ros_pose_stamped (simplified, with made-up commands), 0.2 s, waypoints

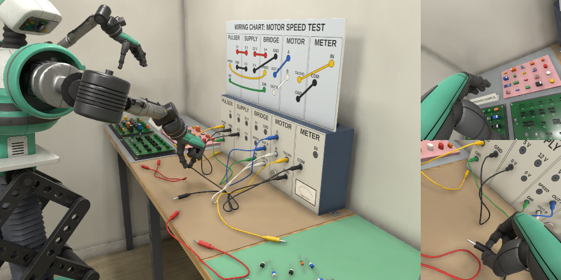R 404 -338 71, 0 12 -99, 99 -13 -1, 0, tips 16 35 123, 16 57 124, 6 45 63, -10 43 56, -22 42 51. L 512 113 353, 0 0 -100, -100 0 0, 96, tips 15 12 123, 21 -106 124, 4 -106 125, -13 -107 122, -28 -104 102. Base. Camera -320 -1164 510, 67 67 -31, 70 -71 -1
right_pose: {position: {x: 0.4040, y: -0.3376, z: 0.0706}, orientation: {x: -0.752, y: -0.657, z: -0.042, w: 0.045}}
right_gripper: {position: 0.0004}
right_thumb: {thumb_x: 0.0156, thumb_y: 0.0355, thumb_z: 0.1230}
right_index: {index_x: 0.0164, index_y: 0.0573, index_z: 0.1239}
right_middle: {middle_x: 0.0062, middle_y: 0.0445, middle_z: 0.0628}
right_ring: {ring_x: -0.0101, ring_y: 0.0431, ring_z: 0.0563}
right_little: {little_x: -0.0221, little_y: 0.0415, little_z: 0.0507}
left_pose: {position: {x: 0.5117, y: 0.1127, z: 0.3534}, orientation: {x: 0.707, y: -0.707, z: 0.002, w: 0.000}}
left_gripper: {position: 0.0960}
left_thumb: {thumb_x: 0.0151, thumb_y: 0.0120, thumb_z: 0.1231}
left_index: {index_x: 0.0211, index_y: -0.1057, index_z: 0.1242}
left_middle: {middle_x: 0.0040, middle_y: -0.1062, middle_z: 0.1253}
left_ring: {ring_x: -0.0125, ring_y: -0.1069, ring_z: 0.1216}
left_little: {little_x: -0.0281, little_y: -0.1044, little_z: 0.1022}
base: {forward: 0.0000, left: 0.0000, turn_left: 0.000}

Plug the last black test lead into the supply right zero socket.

right_pose: {position: {x: 0.4367, y: -0.3295, z: 0.0907}, orientation: {x: -0.842, y: -0.534, z: -0.054, w: 0.058}}
right_gripper: {position: 0.0006}
right_thumb: {thumb_x: 0.0164, thumb_y: 0.0416, thumb_z: 0.1211}
right_index: {index_x: 0.0174, index_y: 0.0509, index_z: 0.1218}
right_middle: {middle_x: 0.0061, middle_y: 0.0446, middle_z: 0.0637}
right_ring: {ring_x: -0.0100, ring_y: 0.0426, ring_z: 0.0564}
right_little: {little_x: -0.0216, little_y: 0.0415, little_z: 0.0511}
left_pose: {position: {x: 0.5121, y: 0.1122, z: 0.3530}, orientation: {x: 0.707, y: -0.707, z: 0.000, w: 0.000}}
base: {forward: 0.0002, left: 0.0000, turn_left: 0.000}
